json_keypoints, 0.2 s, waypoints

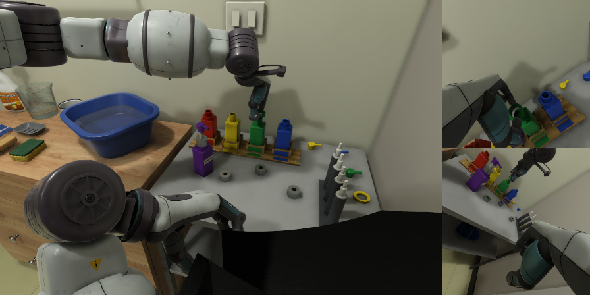R 377 -19 911, 0 -39 -92, 95 -29 12, 50, tips 22 23 154, 30 93 155, 6 93 154. L 860 72 939, 2 -1 -100, -100 -9 -2, 20, tips 24 -30 134, 25 -85 136, 8 -55 81. Base. Camera 163 -145 1306, 74 37 -57, 44 -90 -2
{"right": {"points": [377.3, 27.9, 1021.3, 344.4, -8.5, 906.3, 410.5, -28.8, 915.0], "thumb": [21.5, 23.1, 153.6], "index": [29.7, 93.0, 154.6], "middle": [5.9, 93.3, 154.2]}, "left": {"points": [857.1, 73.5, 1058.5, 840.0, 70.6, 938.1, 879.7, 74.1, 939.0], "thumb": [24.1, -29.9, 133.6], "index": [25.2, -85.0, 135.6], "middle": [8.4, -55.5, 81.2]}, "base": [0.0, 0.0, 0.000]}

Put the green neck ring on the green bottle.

{"right": {"points": [377.2, 27.8, 1021.3, 344.2, -8.6, 906.3, 410.5, -29.0, 915.0], "thumb": [21.6, 23.1, 153.7], "index": [29.7, 92.5, 154.7], "middle": [5.9, 93.5, 154.3]}, "left": {"points": [855.6, 72.7, 1057.3, 846.4, 70.6, 937.0, 871.1, 72.8, 937.7], "thumb": [24.2, -31.9, 132.7], "index": [25.3, -82.2, 134.5], "middle": [8.4, -55.1, 81.5]}}
